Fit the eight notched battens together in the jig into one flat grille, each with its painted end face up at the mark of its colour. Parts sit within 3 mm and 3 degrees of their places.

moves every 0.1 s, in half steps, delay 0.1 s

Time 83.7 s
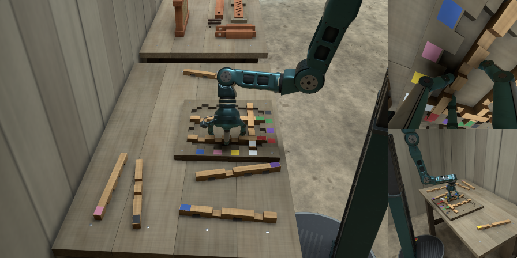C536 R523717526501599512509488599069t500496650i554531655m446531655e587648518

Rt500494501i505503500m495503500
Rt500495499i506504499m494504499
Ri508505498m492505498
Rt500493501i507504498m492504498
Rt500494503i506503499m494504499
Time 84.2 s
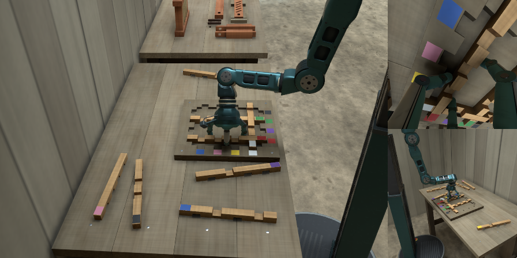C536 R523717526501599512509488599083t500491649i561535654m439535654e587648518

Rt500496503i505503499m495503499
Rt500498503m498501499
Rt500497503
Rt500496503
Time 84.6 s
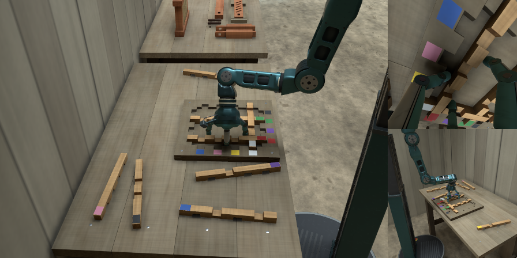C536 R523717526501599512509488599093t500488652i566538653m434538653e587648518

Rt500494503
Rt500493502
Rt500492501
R499500498t500494500
R499490498t500494500
R500478496
